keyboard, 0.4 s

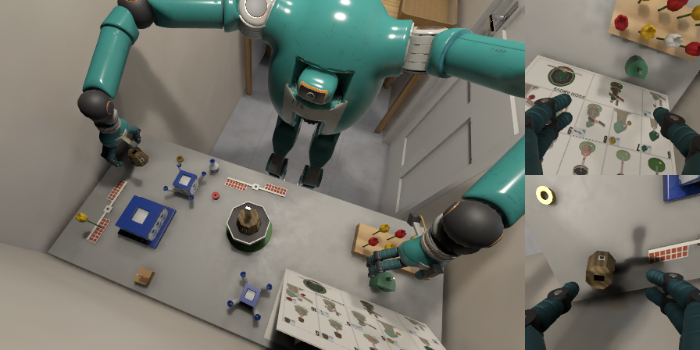R -421 720 452, -13 99 7, -50 0 -87, 76, tips 0 -47 145, 12 46 146, -12 46 147. L 322 604 69, -5 98 -19, 99 3 -10, 94, tips 0 56 145, 12 -55 147, -12 -55 147. Base. Camera 832, 3 89 46, 100 -3 0

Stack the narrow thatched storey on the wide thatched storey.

R> a7 f14 w22 e5 j1
